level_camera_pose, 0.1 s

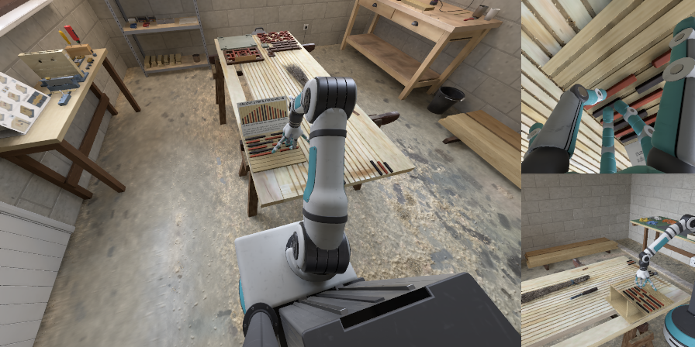R 170 737 692, 0 100 0, -26 0 97, 19, tips 0 -18 146, 113 -36 129, 11 15 147, -10 14 146, -113 -37 129. Base. Head -15 56. Camera 1538, 0 83 56, 100 0 0
R543684423500600500474500597019t500500500i500500500m500500500r500500500l500500500 B500500500 E500500

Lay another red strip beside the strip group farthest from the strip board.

R543685423t500500499l501500501 E501500
